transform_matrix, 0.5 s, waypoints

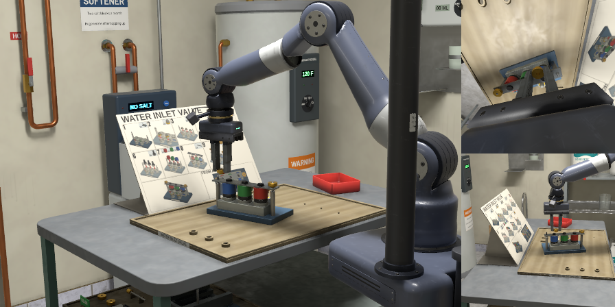R 539 249 143, 0 0 -100, 89 46 0, 24. Base. Camera -988 910 501, 90 -40 -19, -41 -91 -2
matrix: -0.458 0.889 0.003 0.539 0.889 0.458 -0.005 0.249 -0.006 0.001 -1.000 0.143; gripper: 0.024
base: 0.000 0.000 0.000

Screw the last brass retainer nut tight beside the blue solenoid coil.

matrix: -0.950 0.312 0.003 0.572 0.312 0.950 0.003 0.242 -0.002 0.004 -1.000 0.152; gripper: 0.018
